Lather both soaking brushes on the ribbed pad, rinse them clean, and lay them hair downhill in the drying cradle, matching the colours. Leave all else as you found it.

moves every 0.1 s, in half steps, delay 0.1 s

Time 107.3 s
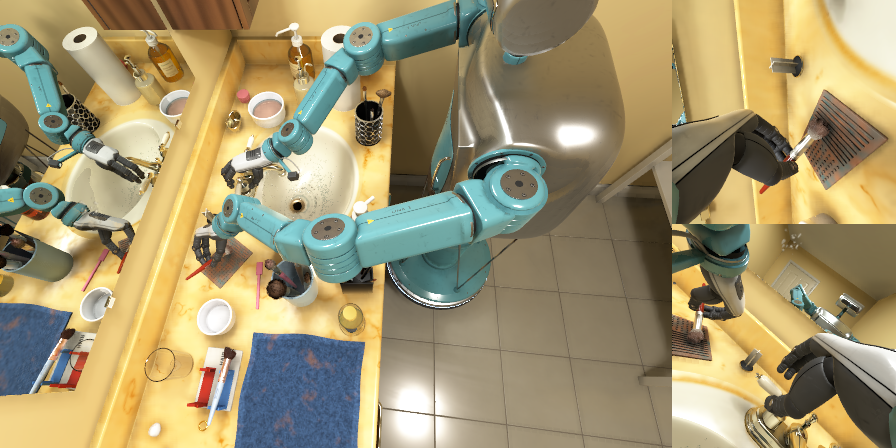C565 R420693371456589486412454490038t515520624i521573626m504573625e508643434 L403700317474574438587491452007t515464624i521442625m504442626e491631297

L531500480e510482468
L507502496e503496494
L479500513
L463502522
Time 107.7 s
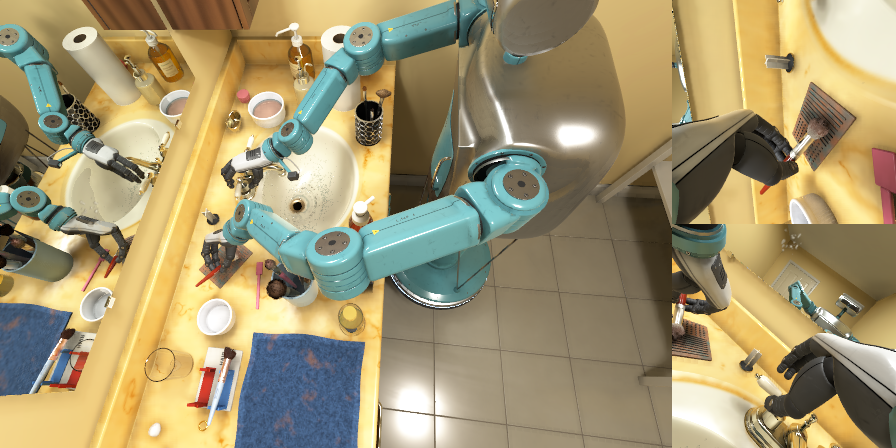C565 R420693371456589486412454490038t515520624i521573626m504573625e508643434 L408700313473574438587491452007t515465624i521442625m504442626e492628291

L462500524
L463502522
L469500520
L494500506
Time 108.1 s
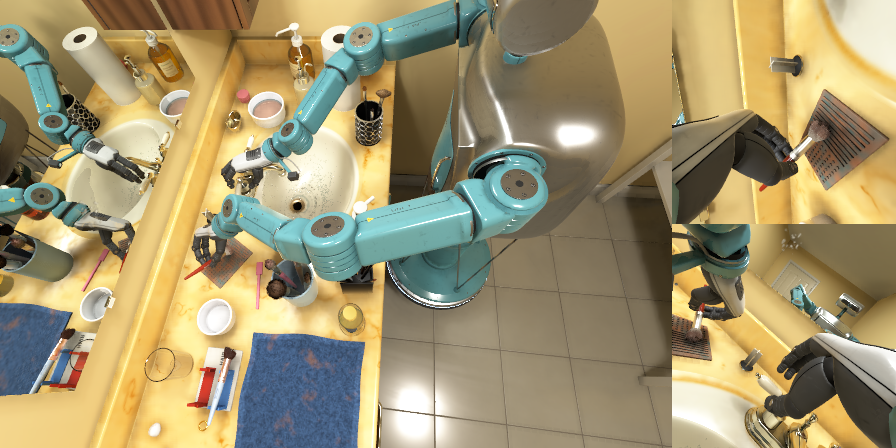C565 R420693371456589486412454490038t515520624i521573626m504573625e508643434 L401700318474574438587490452007t514465624i521443625m504442626e490631301

L521500487
L534502478
L537502475
L538502476e512480458
